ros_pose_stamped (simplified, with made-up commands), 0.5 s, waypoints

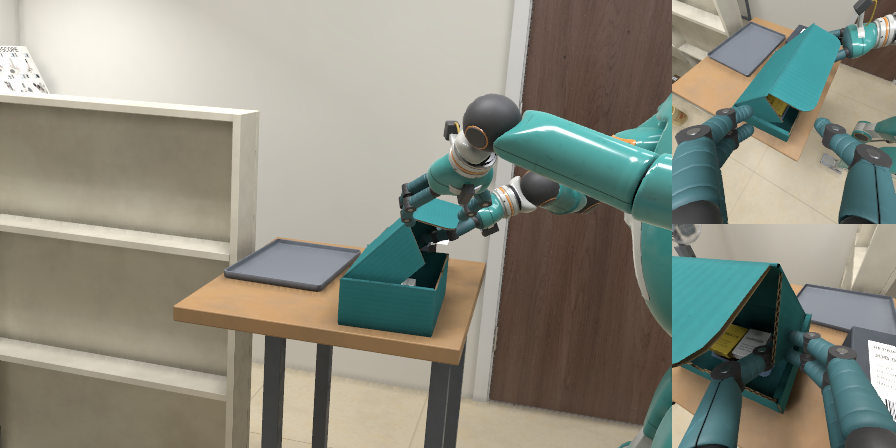R 493 97 111, 78 46 -42, 50 -86 0, 1, tips 0 -9 145, 12 11 147, -12 7 146. L 423 339 210, 39 -64 -66, -85 -52 0, 68, tips 0 43 146, 12 -42 147, -12 -42 147. Base. Camera 181 1439 447, 34 -91 -23, -93 -36 5
right_pose: {position: {x: 0.4931, y: 0.0966, z: 0.1113}, orientation: {x: -0.814, y: -0.219, z: -0.519, w: 0.140}}
right_gripper: {position: 0.0009}
right_thumb: {thumb_x: 0.0000, thumb_y: -0.0090, thumb_z: 0.1450}
right_index: {index_x: 0.0115, index_y: 0.0109, index_z: 0.1475}
right_middle: {middle_x: -0.0115, middle_y: 0.0070, middle_z: 0.1461}
left_pose: {position: {x: 0.4234, y: 0.3386, z: 0.2101}, orientation: {x: 0.794, y: -0.446, z: 0.359, w: 0.202}}
left_gripper: {position: 0.0678}
left_thumb: {thumb_x: 0.0000, thumb_y: 0.0431, thumb_z: 0.1458}
left_index: {index_x: 0.0115, index_y: -0.0417, index_z: 0.1472}
left_middle: {middle_x: -0.0115, middle_y: -0.0419, middle_z: 0.1468}
base: {forward: 0.0000, left: 0.0000, turn_left: 0.000}

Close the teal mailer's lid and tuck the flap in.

right_pose: {position: {x: 0.4934, y: 0.0972, z: 0.1099}, orientation: {x: -0.815, y: -0.221, z: -0.516, w: 0.141}}
right_gripper: {position: 0.0004}
right_thumb: {thumb_x: 0.0000, thumb_y: -0.0025, thumb_z: 0.1419}
right_index: {index_x: 0.0115, index_y: 0.0060, index_z: 0.1462}
right_middle: {middle_x: -0.0115, middle_y: 0.0019, middle_z: 0.1440}
left_pose: {position: {x: 0.4541, y: 0.2995, z: 0.2160}, orientation: {x: 0.741, y: -0.574, z: 0.253, w: 0.240}}
left_gripper: {position: 0.0683}
left_thumb: {thumb_x: 0.0000, thumb_y: 0.0434, thumb_z: 0.1458}
left_index: {index_x: 0.0115, index_y: -0.0420, index_z: 0.1469}
left_middle: {middle_x: -0.0115, middle_y: -0.0422, middle_z: 0.1468}
base: {forward: -0.0001, left: 0.0000, turn_left: 0.000}
